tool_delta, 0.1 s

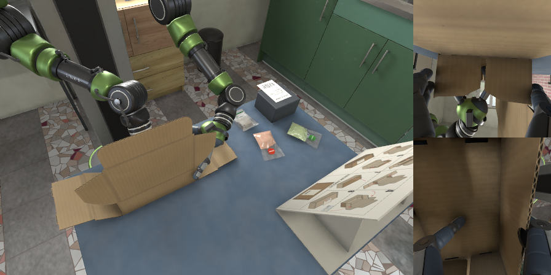R -158 618 411, -6 99 9, -51 -11 86, 67, tips 0 -38 144, 12 46 147, -12 46 147. L -54 592 428, -81 43 -40, 44 -1 -90, 126, tips 0 90 136, 12 -88 138, -12 -88 138. Base. Camera 640, 2 77 64, 100 -3 0

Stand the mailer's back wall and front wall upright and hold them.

R501502510495500499498t500497502i500494500m500495500 L499501504497501498500t500496503i500500500m500500500
